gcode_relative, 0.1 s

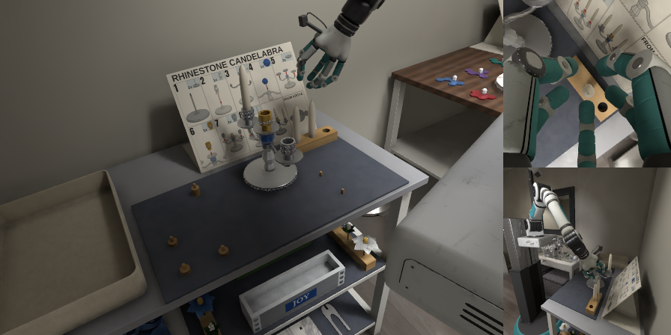R 666 -291 1066, 45 35 -82, -18 -87 -47, 40, tips 0 -28 146, 27 -9 147, 16 22 147, -17 22 147, -26 -9 147. Base. Camera 85 414 1437, 63 -50 -59, -68 -73 -10

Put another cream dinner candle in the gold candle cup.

G91 G1 X-0.3 Y-1.9 Z-9.1 A0.0 B-0.2 C0.4 S39.8
